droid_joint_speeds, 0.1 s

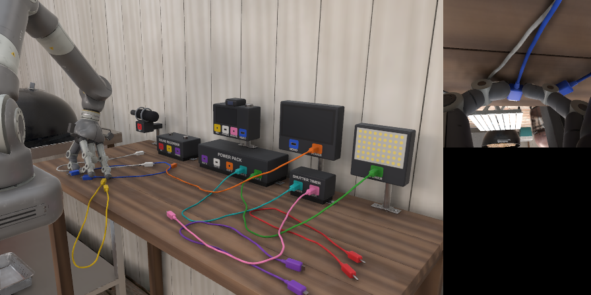R joints -61 42 -25 99 5 78 87, 387 353 7, -35 -9 -93, 7 -99 7, 16, tips 0 -22 158, 30 121 161, 0 17 159, -30 123 159. Torso joints 718. Base. Camera -116 -783 392, 70 67 -25, 69 -72 0

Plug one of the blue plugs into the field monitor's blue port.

[-0.02, -0.07, -0.02, 0.01, -0.06, 0.07, 0.01, 1.00, 0.000, 0.000, 0.000, 0.000, -0.029, 0.018, 0.000, 0.000, 0.000, 0.000, -0.033, 0.023, 0.000, 0.000, 0.000, 0.00]
